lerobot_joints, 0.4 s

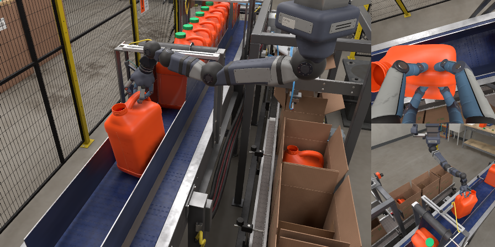R joints -123 67 42 1 -86 138, -376 572 834, -21 32 -92, 93 -21 -29, 32, tips 0 -25 145, 19 -6 143, -5 23 145, -28 7 143. Torso joints 579. Base. Camera -824 -674 1538, 41 73 -55, 87 -49 -1
{"j1.pos": -123.4, "j2.pos": 66.5, "j3.pos": 42.2, "j4.pos": 0.7, "j5.pos": -85.9, "j6.pos": 137.9, "grip.pos": 21, "thumb_x.pos": 0.0, "thumb_y.pos": -25.0, "thumb_z.pos": 144.5, "index_x.pos": 19.4, "index_y.pos": -5.7, "index_z.pos": 142.8, "middle_x.pos": -5.4, "middle_y.pos": 22.6, "middle_z.pos": 144.5, "ring_x.pos": -28.5, "ring_y.pos": 6.6, "ring_z.pos": 143.2, "t1.pos": 578.7, "forward.pos": 0.0, "left.pos": 0.0, "turn_left.pos": 0.0}

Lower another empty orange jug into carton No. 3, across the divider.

{"j1.pos": -123.5, "j2.pos": 74.4, "j3.pos": 45.1, "j4.pos": 0.6, "j5.pos": -95.8, "j6.pos": 138.2, "grip.pos": 11, "thumb_x.pos": -1.0, "thumb_y.pos": -2.0, "thumb_z.pos": 131.5, "index_x.pos": -8.6, "index_y.pos": 15.4, "index_z.pos": 124.8, "middle_x.pos": 11.6, "middle_y.pos": -7.5, "middle_z.pos": 125.5, "ring_x.pos": -1.5, "ring_y.pos": -18.3, "ring_z.pos": 127.2, "t1.pos": 578.9, "forward.pos": 0.0, "left.pos": -0.1, "turn_left.pos": 0.0}
